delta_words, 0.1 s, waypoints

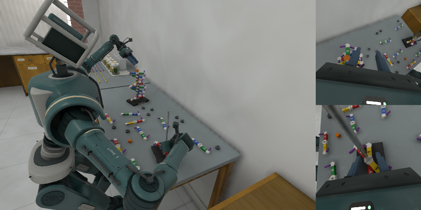R 65 575 657, -27 69 67, 93 0 38, 43. L -151 297 1222, 70 70 -16, -23 0 -97, 44. Base. Camera 1429, 2 46 89, 100 -4 0

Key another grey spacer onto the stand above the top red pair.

R right 1 up 2 near 2 tipaway 0 open 2 L right 0 B500500500
